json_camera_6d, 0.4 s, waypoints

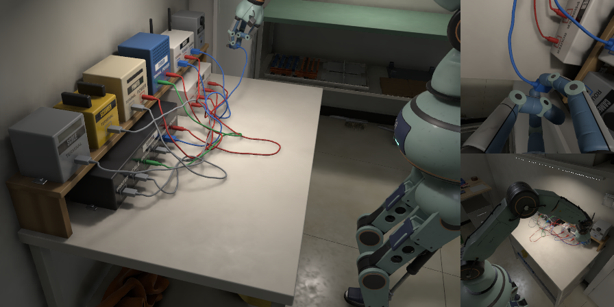R 25 -362 1332, -33 73 59, -82 -54 21, 22, tips 0 28 103, 14 4 147, -14 3 147. Base. Camera 565, 4 -84 -54
{"arm": {"position": [0.025, -0.362, 1.332], "rotation": [-0.469, 0.416, -0.779, -0.818, -0.537, 0.205], "gripper": 0.022, "thumb": [0.000, 0.028, 0.103], "index": [0.014, 0.004, 0.147], "middle": [-0.014, 0.003, 0.147]}, "base": [0.000, 0.000, 0.000]}

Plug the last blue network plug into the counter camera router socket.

{"arm": {"position": [-0.020, -0.367, 1.344], "rotation": [-0.201, 0.544, -0.814, -0.881, -0.464, -0.093], "gripper": 0.006, "thumb": [0.000, 0.028, 0.103], "index": [-0.001, 0.002, 0.141], "middle": [0.000, 0.003, 0.141]}, "base": [0.000, 0.000, 0.000]}
